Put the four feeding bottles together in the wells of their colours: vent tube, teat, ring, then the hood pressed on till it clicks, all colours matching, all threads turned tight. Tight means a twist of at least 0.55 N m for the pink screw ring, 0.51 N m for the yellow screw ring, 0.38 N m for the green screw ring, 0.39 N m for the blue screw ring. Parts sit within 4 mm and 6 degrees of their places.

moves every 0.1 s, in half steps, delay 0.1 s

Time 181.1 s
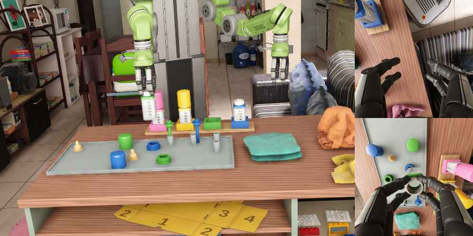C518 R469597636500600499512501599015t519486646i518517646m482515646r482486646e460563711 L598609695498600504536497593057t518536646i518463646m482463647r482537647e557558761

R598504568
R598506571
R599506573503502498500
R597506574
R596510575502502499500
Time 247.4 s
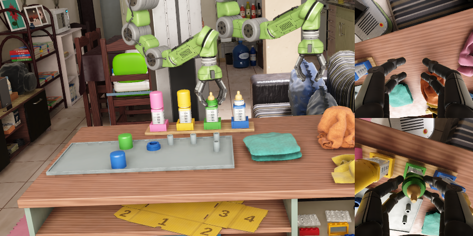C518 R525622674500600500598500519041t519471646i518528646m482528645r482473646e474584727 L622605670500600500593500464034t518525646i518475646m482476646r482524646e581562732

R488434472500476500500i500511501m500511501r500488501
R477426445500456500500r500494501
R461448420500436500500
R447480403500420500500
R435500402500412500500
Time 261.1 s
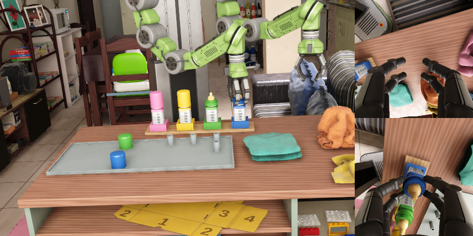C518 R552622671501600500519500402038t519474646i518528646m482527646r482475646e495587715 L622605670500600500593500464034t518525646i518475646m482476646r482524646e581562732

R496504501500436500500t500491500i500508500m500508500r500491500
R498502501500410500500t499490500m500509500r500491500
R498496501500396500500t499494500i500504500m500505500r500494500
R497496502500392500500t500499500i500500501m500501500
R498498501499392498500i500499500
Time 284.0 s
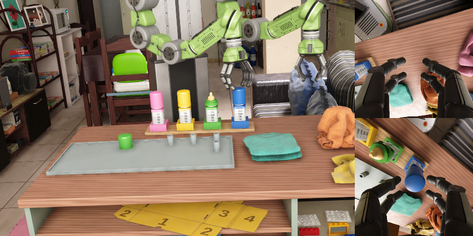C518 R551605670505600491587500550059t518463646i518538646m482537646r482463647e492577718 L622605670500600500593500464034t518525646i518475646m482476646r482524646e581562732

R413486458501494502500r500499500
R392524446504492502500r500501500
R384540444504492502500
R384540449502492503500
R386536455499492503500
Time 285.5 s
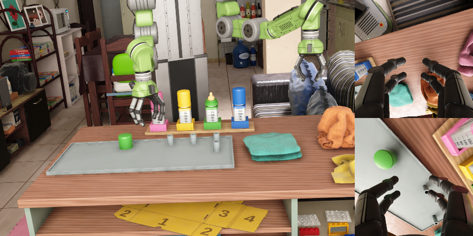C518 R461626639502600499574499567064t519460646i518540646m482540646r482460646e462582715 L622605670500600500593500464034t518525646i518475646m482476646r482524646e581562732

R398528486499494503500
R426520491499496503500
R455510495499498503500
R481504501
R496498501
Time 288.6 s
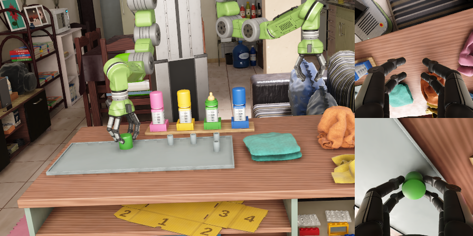C518 R441640637500600500572500570037t519474646i518527646m482526647r482474647e456586713 L622605670500600500593500464034t518525646i518475646m482476646r482524646e581562732

Rt500509497i500486496m500483495r500515495
hold
Rm500486496
hold
hold
R501496502 L499494503
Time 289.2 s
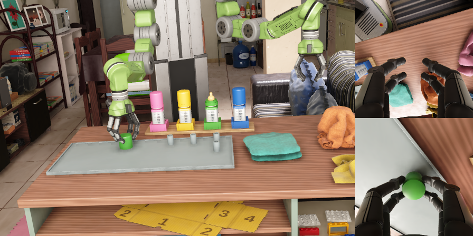C518 R441640637500600500572500570033t519476646i518524646m482524646r482476646e456586713 L622605670500600500593500464034t518525646i518475646m482476646r482524646e581562732

R501482502e499482496 L499482503e501482497
R498468501e499466496 L499468503e501468497
R498464501e499462496 L499464503e501464497
R499474503e501472497 L499474503e501474497
hold
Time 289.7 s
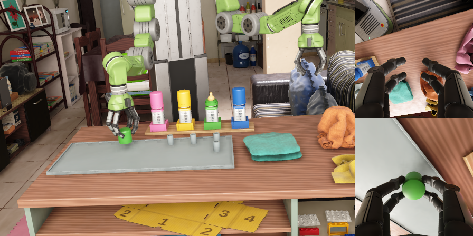C518 R441634637500600500572500570033t519476646i518524646m482524646r482476646e456580712 L622598670500600500593500464034t518525646i518475646m482476646r482524646e581557732

hold
hold
hold
hold
R505478504
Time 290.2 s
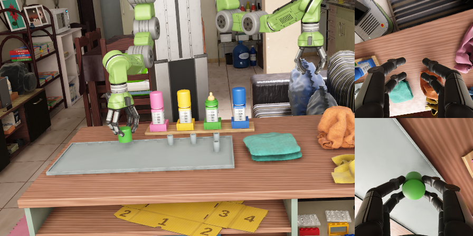C518 R441633637500600500572500570033t519476646i518524646m482524646r482476646e456579712 L622598670500600500593500464034t518525646i518475646m482476646r482524646e581555732

R516454506
R545440513
R575436517t499509498i500487496m500485496r500515496
R596442523t499510497i500484495m500483494r500517494
R607454528t500512497i500482495m500481494r500519494
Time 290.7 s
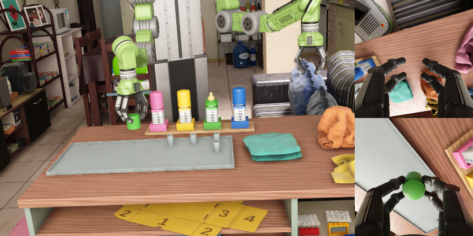C518 R453620639500600499572501570032t519476646i518524646m482524646r482476646e459575714 L622598670500600500593500464034t518525646i518475646m482476646r482524646e581555732

R610462533
R611468538i500483495
R609470541i500483494
R607470545
R606470551
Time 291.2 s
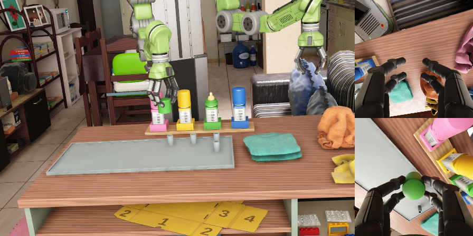C518 R483611648499600499572501570031t519476646i518523646m482523646r482476646e466573720 L622598670500600500593500464034t518525646i518475646m482476646r482524646e581555732

R604470555
R602468556
R600470560
R597472567
R593476567
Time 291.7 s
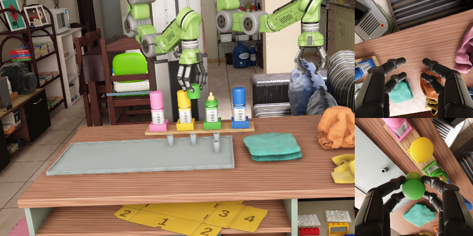C518 R511603663499600499572501570031t519476646i518523646m482523646r482476646e472569724 L622598670500600500593500464034t518525646i518475646m482476646r482524646e581555732

R574498558
R554520543
R529530524
R508528509t499509497i500486496m500485496r500516496
R498516501t499508497i500488496m500487496r500514496
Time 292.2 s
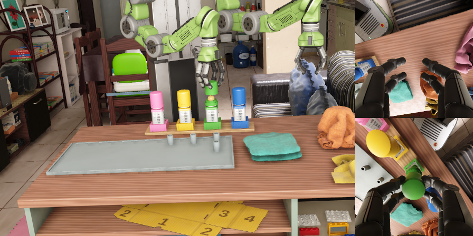C518 R526605674499600499572501570031t519476646i518523646m482523646r482476646e476570726 L622598670500600500593500464034t518525646i518475646m482476646r482524646e581555732

R496504501i500489496m500488496r500513496
Ri500489497
hold
hold
hold
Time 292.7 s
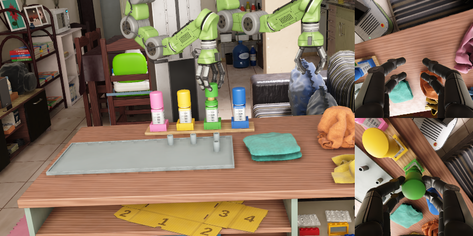C518 R526607674500600500572500570033t518475646i518525646m482525646r482476646e476572726 L622598670500600500593500464034t518525646i518475646m482476646r482524646e581555732

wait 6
R497500502
hold
Re492458506
hold
R498500501t500510497i500484495m500483495r500516495
R495510503t500516495i500476491m500474491r500525491
R493520505500502500500t500518494i500474490m500473490r500526490e495510503
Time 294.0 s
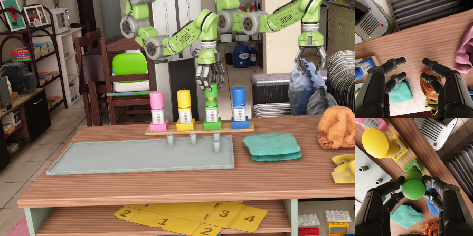C518 R526607674500600500572500570033t519476646i518525646m482525646r482476646e476572726 L622598670500600500593500464034t518525646i518475646m482476646r482524646e581555732

R495520503500516500500r500527490e495506503
R497516502500530500500r500527489e497504502
R497510502500536500500e498502501
R498508501500536500500e498502501
R498508501500536500500e500502500
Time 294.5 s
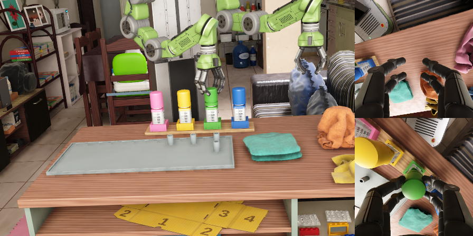C518 R525612674500600500585500553032t519476646i518524646m482524646r482476646e475574727 L622598670500600500593500464034t518525646i518475646m482476646r482524646e581555732

R498508501500534500500e498502501
R498514501500522500500t499519493i500473489m500472489r500528489e497504502
R497522502t499521491i500469486m500468486r500532486
R495532503t499524490i500466484m500465484r500535484
R497538502i500465483m500463482r500537482
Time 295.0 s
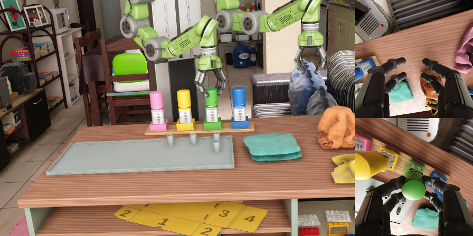C518 R525613674500600499594500534031t519476645i518523645m482524646r482476646e474574727 L622597670500600500593500464034t518525646i518475646m482476646r482524646e581555732

R495538503i500465484
Rm500464483
R496528501
R494518502
R494510502
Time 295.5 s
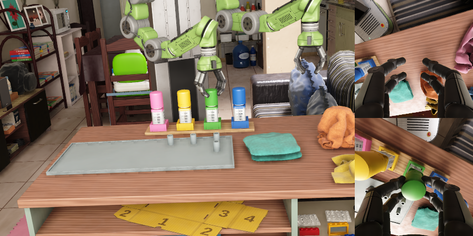C518 R525614674500600499594500534031t519476645i518523645m482523645r482477645e475574727 L622598670500600500593500464034t518525646i518475646m482476646r482524646e581555732

R496504501
R497502502
R495504503
hold
L497498502
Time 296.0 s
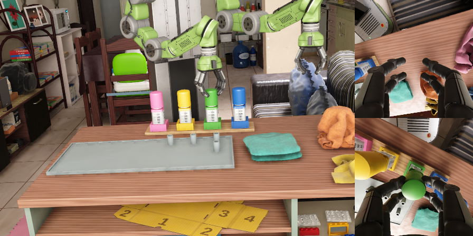C518 R525613674500600500594500535031t519476645i518523645m482523645r482477646e474574727 L622598670500600500593500464034t518525646i518475646m482476646r482524646e581555732

R498498501500500500500
hold
R498500501
hold
Rt499521492i500470487m500468486r500532486
R497502502t500509497i500486496m500486496r500514496
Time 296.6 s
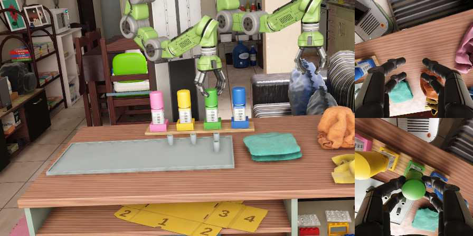C518 R525613674500600500594500534031t519476645i518523645m482523646r482477646e474574727 L622598670500600500593500464034t518525646i518475646m482476646r482524646e581555732

R497504502500498500500t500499500i500500501m500500501r500500501
Rt500499500i500501500m500501500r500499500
Rt500498500i500501500m500501500r500499500e497492502 Le502502499
R496502501500498500500t500498500i500501500m500502500r500499500
R497496502t500496500i500504500m500504500r500496500
R497484502t499488501i500512500m500513500r500487500
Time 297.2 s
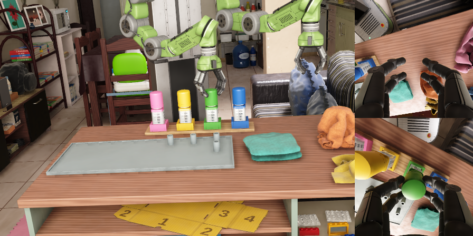C518 R525613674500600500593500536037t520473645i518526646m482526646r482474646e474572728 L622598670500600500593500464034t518525646i518475646m482476646r482524646e581555732

R498466501t499484501i500520500m500519500r500479499
R498450501t499481501i500520500m500520500r500480500
R497440502i500515500m500514500r500486500
R497448502
R498466501t500497500
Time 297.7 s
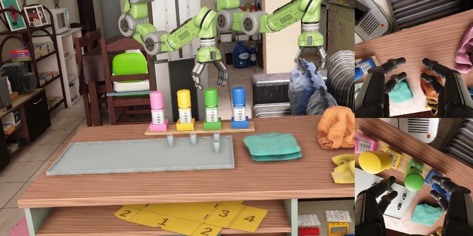C518 R525603674500600499593500536079t519452647i518547646m482547646r482452646e475566727 L622598670500600500593500464034t518525646i518475646m482476646r482524646e581556732

R498484501
R498494501m500501500
hold
hold
hold
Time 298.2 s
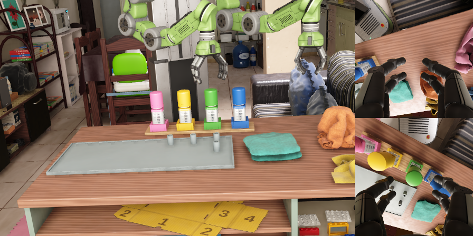C518 R525599674500600500593500536085t518450647i518551646m482550646r482450646e475563727 L622598670500600500593500464034t518525646i518475646m482476646r482524646e581556732

hold
hold
hold
hold
hold
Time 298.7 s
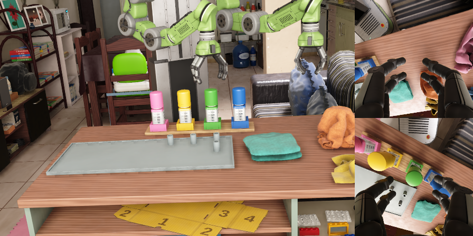C518 R525599674500600500593500536085t518450647i518551646m482550646r482450646e475563727 L622598670500600500593500464034t518525646i518475646m482476646r482524646e581556732

done
